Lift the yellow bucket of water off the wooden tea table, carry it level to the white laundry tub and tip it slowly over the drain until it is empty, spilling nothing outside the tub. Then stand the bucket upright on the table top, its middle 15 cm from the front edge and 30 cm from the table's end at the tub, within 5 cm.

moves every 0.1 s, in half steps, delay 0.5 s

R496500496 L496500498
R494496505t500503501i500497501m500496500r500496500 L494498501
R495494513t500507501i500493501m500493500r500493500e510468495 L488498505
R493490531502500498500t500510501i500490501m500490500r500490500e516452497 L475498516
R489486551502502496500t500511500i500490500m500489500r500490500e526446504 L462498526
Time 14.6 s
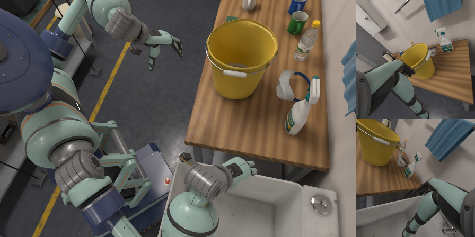C560 R524674296500600499586501550096t515488623i521606624m504606625r487607622e468681233 L475651393500600501414500449096t515512623i521394624m504394625r487393622e409615449

R488482561504504496500t500510500i500490500m500489500r500489500e538452521 L453498533
R492480565504504496500t500510500i500490500m500489500r500489500e552478545 L451498535
R494480567504502496500t500506500i500495500m500495500r500495500e565506572 L451498535
R493480579504502496500t500505500i500496500m500496500r500496500e573512590 L445500539
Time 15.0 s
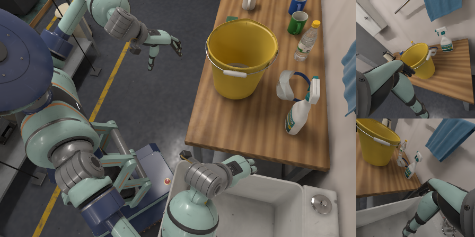C560 R523672301501600499586500550086t515497624i521596626m504598625r488598622e469677232 L472651395500600501414500449096t515512623i521394624m504394625r487393622e407615451

R493478593504502496500t500509500i500496500e571496592 L434498550
R490476607503502494500t500501500i500499500r500499500e569478598 L425498557
R486478612505504491500t500505500i500497500m500498500r500499500e561472597 L421498558
R486480612505504493500t500497500i500501500m500499500e556474601 L428498551
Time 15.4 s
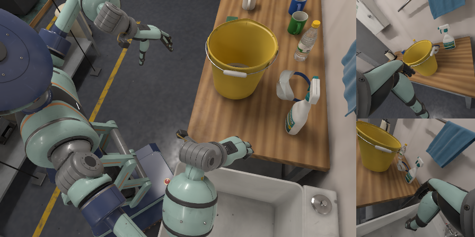C560 R523669314503600500588497548065t515507624i521586626m504587625r488587622e477671238 L464651402500600501414501449096t515512623i521394624m504394625r487393622e398616458

R490482609505504493500e548472602 L442496542
R492488609505504493500e540480607 L458498528
R492490611505504493500e532478607 L473498517
R491494613503502494500e526478604 L485498509
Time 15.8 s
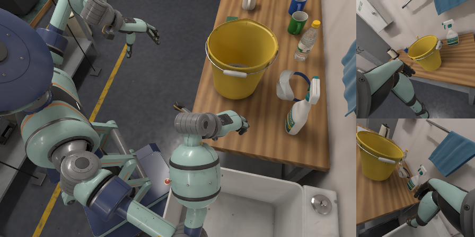C560 R522665335507600502589493546058t515511624i521584626m504585625r488585622e490666255 L450651414500600501414501449096t515512623i521394624m504394625r487393622e382620468

R490496611503504494500e518484607 L492498503
R490500611503504494500e511492614
R490498611505504493500
R490504611505504493500
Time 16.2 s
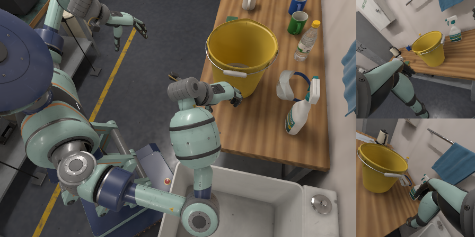C560 R521662359512599504590487543060t515510624i521584626m504584625r488585622e498660275 L441651421500600501414501449096t515512623i521394624m504394625r487393622e371623472

R488506612505504493500
R488506612505504493500
R490508609505504493500
R491508601503502494500
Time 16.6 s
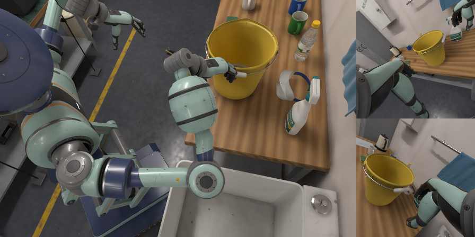C560 R519662385517598506590482539060t515509624i521584626m504584625r488585622e501656296 L440651422500600501414500449096t515512623i521394624m504394625r487393622e370623473

R492508587503502494500e473492581
R494506565504502496500
R496504541504502498500
R496502520
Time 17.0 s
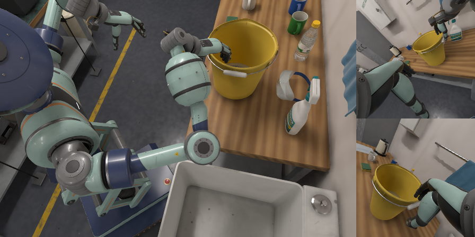C560 R518663406521598508590478537060t515509624i521584626m504584625r488585622e498655317 L440651422500600501414500449096t515512623i521394624m504394625r487393622e370623473

R497500506
hold
hold
hold
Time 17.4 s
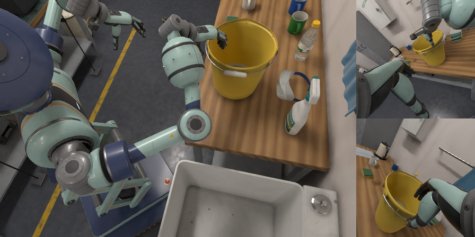C560 R518665421524597509590475535060t515509624i521584626m504584625r488585622e493653330 L440651422500600501414500449096t515512623i521394624m504394625r487393622e370623473

hold
R496496496 L496498496
L495496494
R496496496
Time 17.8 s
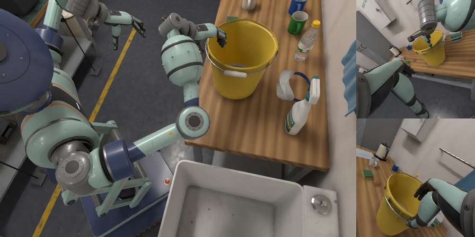C560 R518665422524597509590474535060t515509624i521584626m504584625r488585622e493654331 L440651422500600501414500449096t515512623i521394624m504394625r487393622e370623473

R496498496
hold
hold
R498506496t500503500i500497500m500497500r500497500
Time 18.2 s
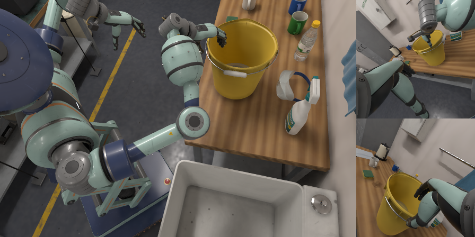C560 R517665422524597509590474535060t515509624i521584626m504584625r488585622e493653330 L440651421500600501414500449096t515512623i521394624m504394625r487393622e370623473

R499516494t500505500i500495500m500495500r500495500
R503534492t500505500m500495500r500495500 L496498496
R505548491t500504500i500495500m500495500r500495500
R505558493t500504500i500495500m500495500r500495500
